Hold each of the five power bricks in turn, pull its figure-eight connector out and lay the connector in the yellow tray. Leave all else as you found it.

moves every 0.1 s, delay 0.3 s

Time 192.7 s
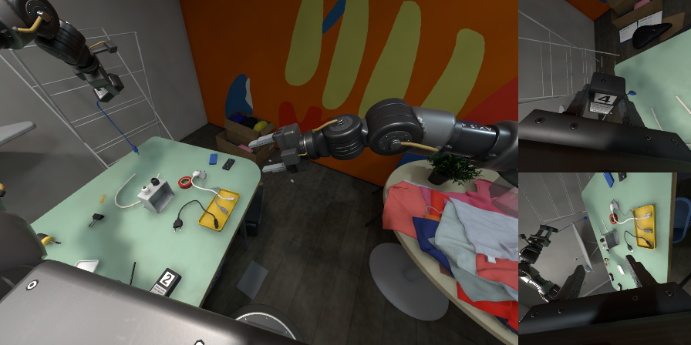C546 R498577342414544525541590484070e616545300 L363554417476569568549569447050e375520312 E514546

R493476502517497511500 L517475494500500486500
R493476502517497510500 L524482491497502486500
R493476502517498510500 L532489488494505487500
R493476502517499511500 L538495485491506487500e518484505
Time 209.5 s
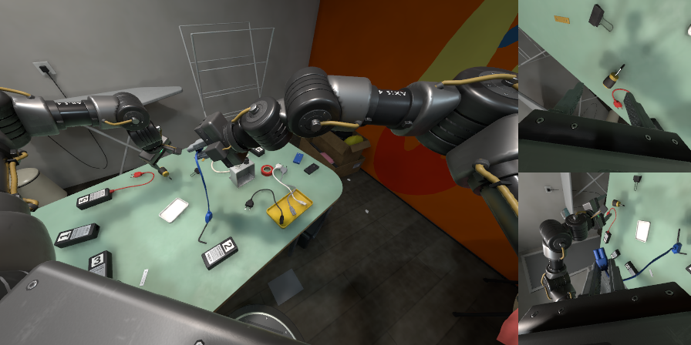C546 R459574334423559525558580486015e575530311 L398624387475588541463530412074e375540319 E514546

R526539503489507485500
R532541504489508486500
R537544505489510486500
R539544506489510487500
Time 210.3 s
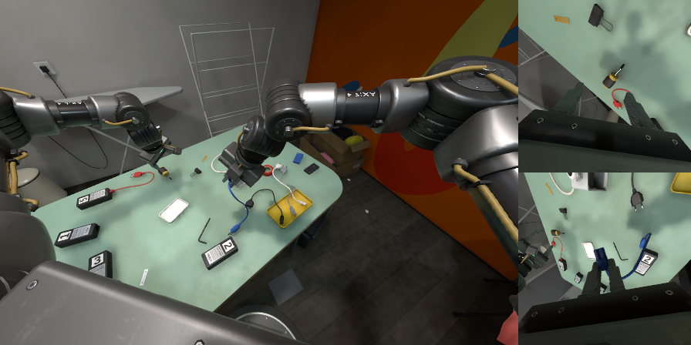C546 R480605337456589515576545453015e569531312 L397624387475588541462530412074e375540319 E514546

R540543506492512486500
R539543506493512486500
R538542505494512486500
R533535505496510487500
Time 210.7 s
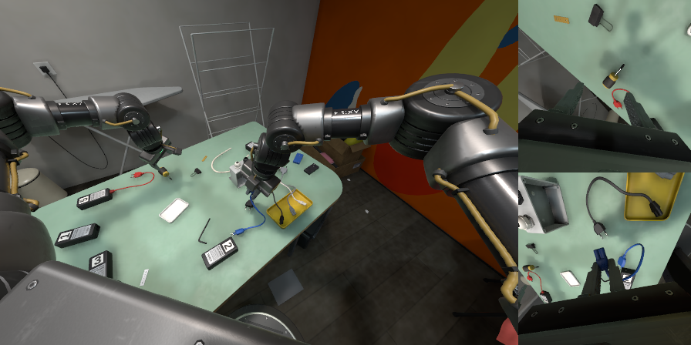C546 R499626340480598507573519434015e567538314 L398625387475588541463530412074e375540319 E514546

R524525503497507490500
R513513502
R505505500500501498500
R502501500500501499500
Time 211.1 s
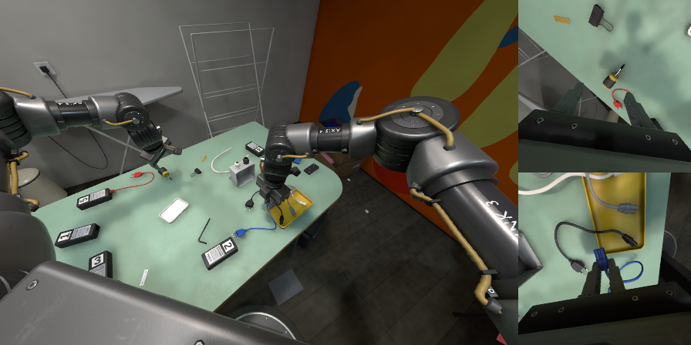C546 R513641342498600502564502423015e563546315 L398625387475588541462530412074e375540319 E514546

hold
R500500500500500500500
hold
hold
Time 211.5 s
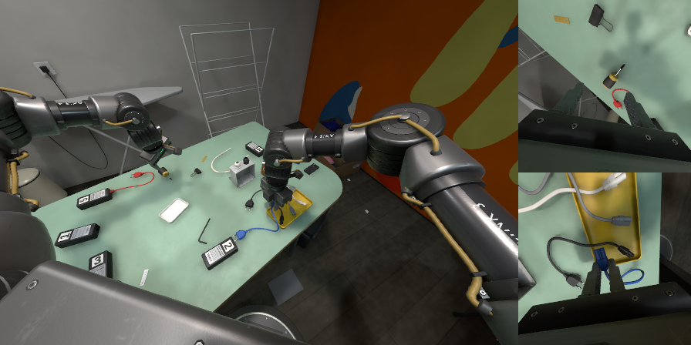C546 R514642342501600501563500422015e562547315 L398625387475588541462530412074e375540319 E514546

hold
R501504500
R503510500
R505517501
R507521502499500500500
R506519502
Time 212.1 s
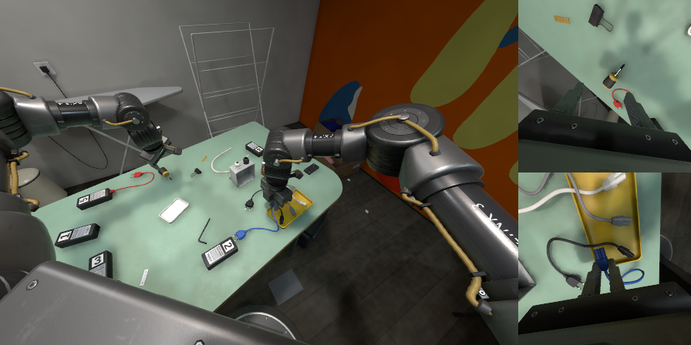C546 R515643342501600501563500423015e563548315 L398625387475588541462530412074e375540319 E514546

R505515501500499500510
R503508500500499500509
hold
hold
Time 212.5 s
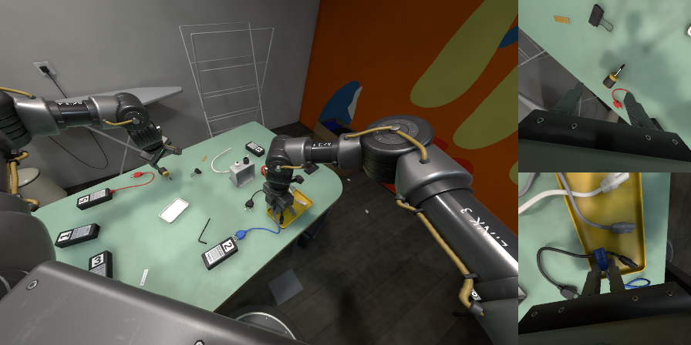C546 R517651343501600500563500423015e563554315 L398625387475588541462530412074e375540319 E514546

R500500500
hold
hold
hold
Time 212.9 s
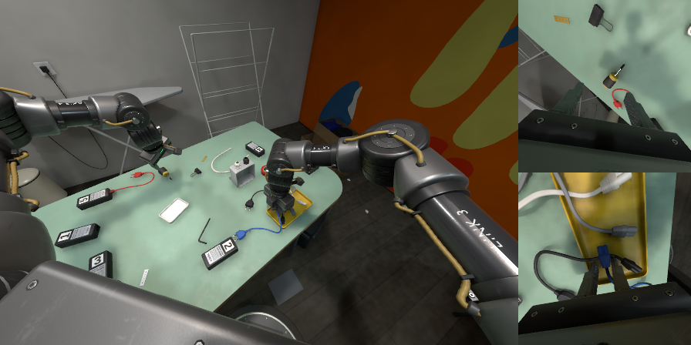C546 R517653343501600500564499423024e563554315 L398625387475588541463530412074e375540319 E514546

R500491499e501489501 L492501496501497497500
R500481499 L483503493502494495500
R500466500 L472506489503489492500
R499458500 L465507486504486489500
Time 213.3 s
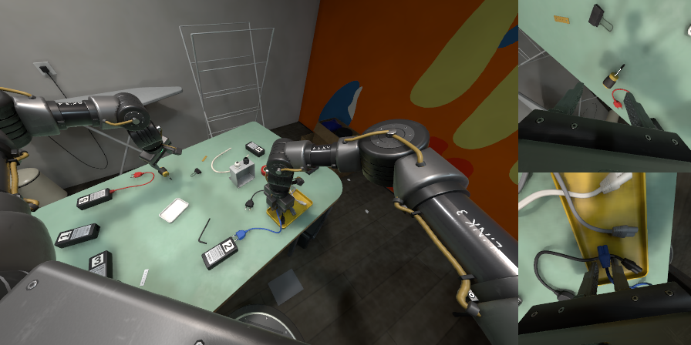C546 R517653343501600500564499423024e563553315 L397625387476588541463530412074e374540318 E514546

R500460500 L460508484504484488500
R500472499 L460507484504484488500
R500486500 L461508485504484489500
L461508485505484491500
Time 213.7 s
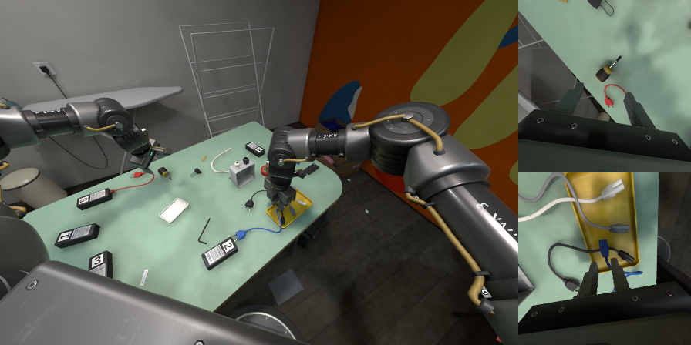C546 R517637343501600500564500423024e565542314 L383628381481589541486539409074e363545306 E514546

R500500500 L461508485502484493500
L461507485498484496500
L462507484493486499500
L464508483488487502500
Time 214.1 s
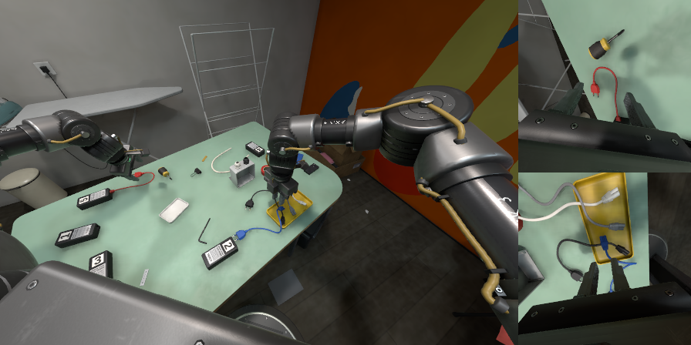C546 R517633343501600500564499423024e565540314 L367631374483589542513544411074e354551292 E514546

L465508483485488504500
L465507483484488504500
L465507482483488504500
L464506482483488504500e520495530
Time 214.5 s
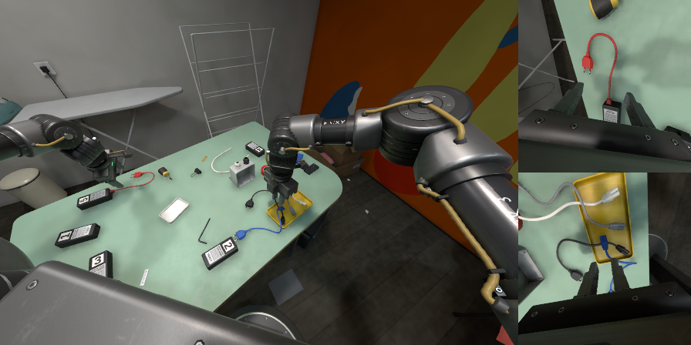C546 R517633343501600500564499423024e565540314 L351635368476594524530531410074e355551295 E514546

L465506482483488503500e525497535
L467505483484489503500
L473503486487491504500
L481502490491493503500
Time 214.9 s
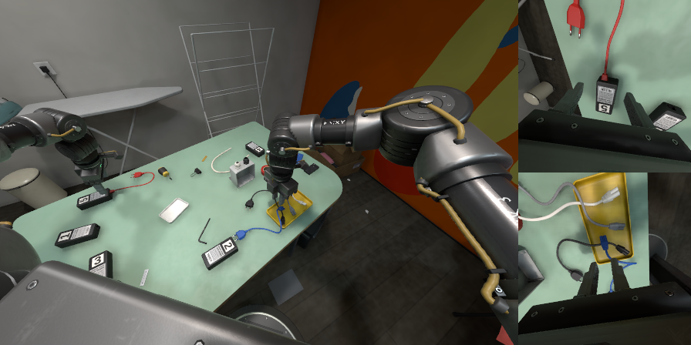C546 R517633343501600500564499423024e565540314 L336637360471596497545511411074e363549306 E514546

L490501495495496502500
L496500498
hold
hold
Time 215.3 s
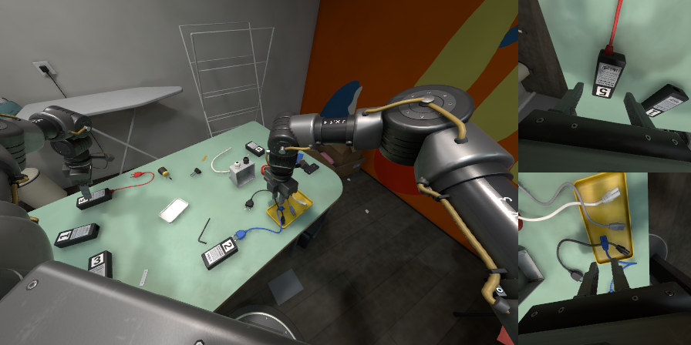C546 R517633343501600500564499423024e565539314 L328638355469593480554500416074e371553317 E514546

hold
hold
hold
L499506499
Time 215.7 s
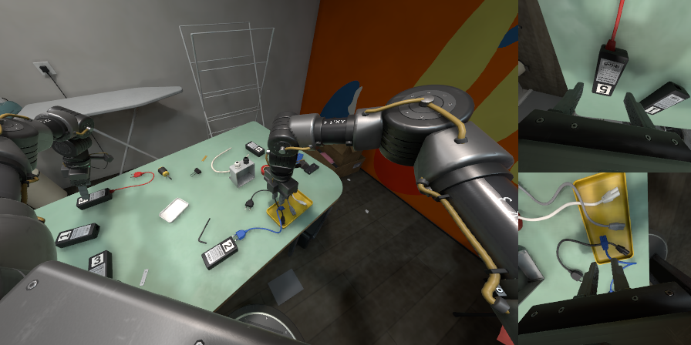C546 R517633343501600500564499423024e565539314 L327638355468593480554500416074e372553317 E514546

L498512498
L497519497
L496522497
L496521498
L497518499
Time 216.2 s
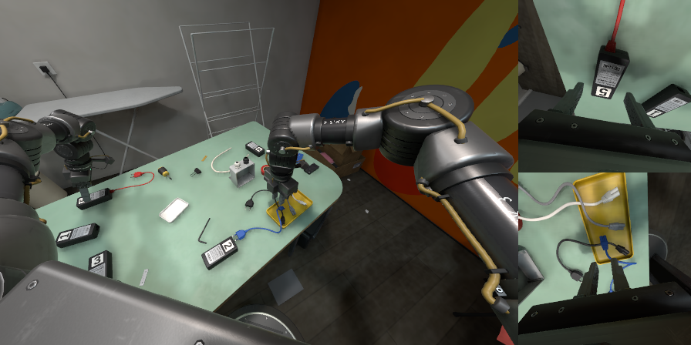C546 R517633343501600500564499423024e565539314 L326644354468593480554500416074e372556318 E514546

L498513499
L499508499
hold
hold
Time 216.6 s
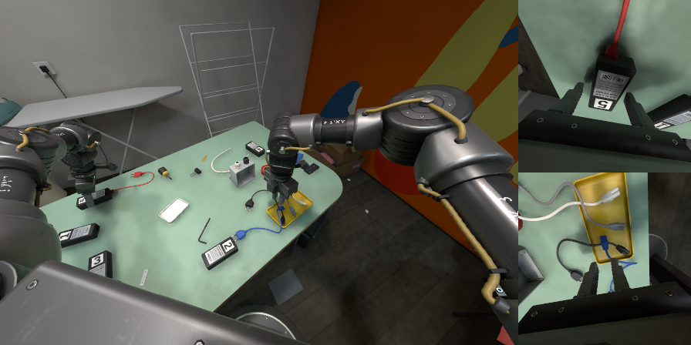C546 R517633343501600500564499423024e565539314 L325651354468593480554500416074e374561319 E514546

hold
L500499499500500500460
L500500499500500500460
L500500500500500500460
L500500500500500500460
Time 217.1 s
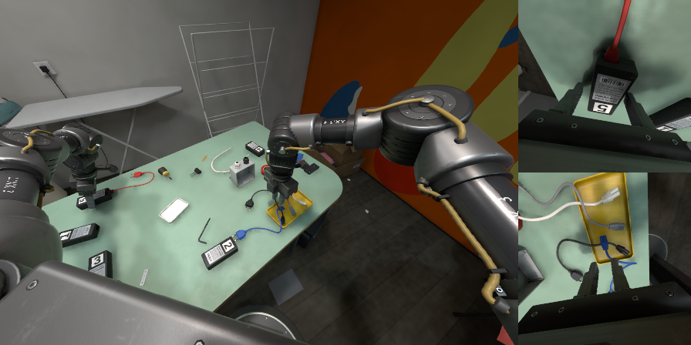C546 R517633343501600500564499423024e565539314 L325652354469593480554500416067e374562319 E514546

L501499500500500500490
L501499499500500500490
L500499499500500500490
hold
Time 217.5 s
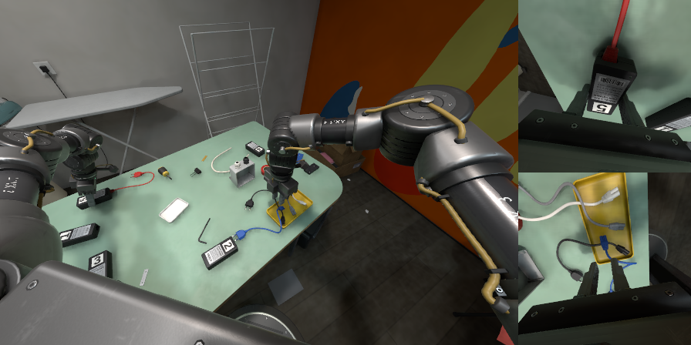C546 R517633343501600500564499423024e565539314 L325652354469593480554500416050e374562319 E514546

hold
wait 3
R501495501501499504500 L501492500
R501489503502496508500 L501483501
R503482506502494513500 L504470506504501500500
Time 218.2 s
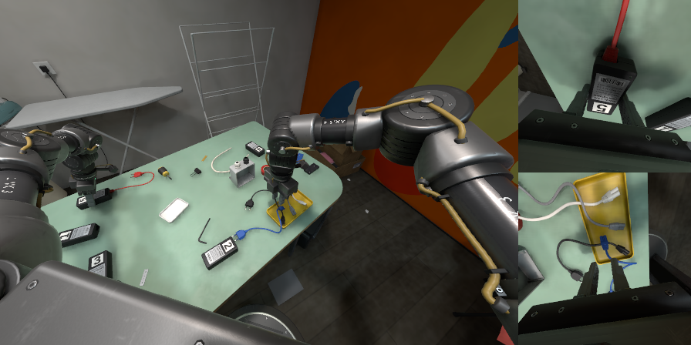C546 R517633343501600500564499423024e565539314 L325652353469593480554500416050e374562318 E514546

R503477507503492516500 L508458511508503500500
R504474508504491518500 L511450518513505499500
R502473507505491518500 L513448523516507498500
R502473509505492518500e542498489 L514447526518508498500
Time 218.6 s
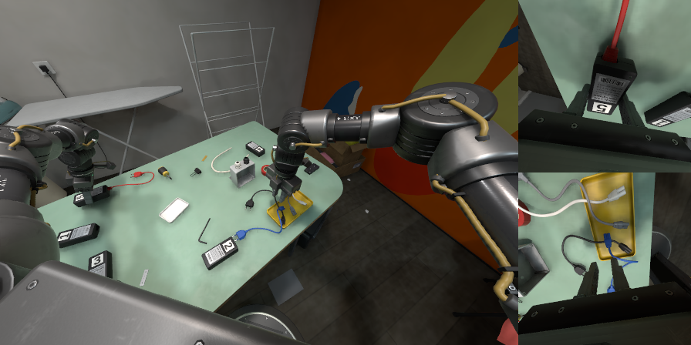C546 R518626345484599502569512429024e578537312 L326641356468594486552505415050e368553313 E514546

R502473509506492518500e539499488 L515446528518507499500
R503470510507492518500 L515446528518507499500
R504468511508493517500 L515446527518507499500
R506463512510494516500 L515445526519507499500
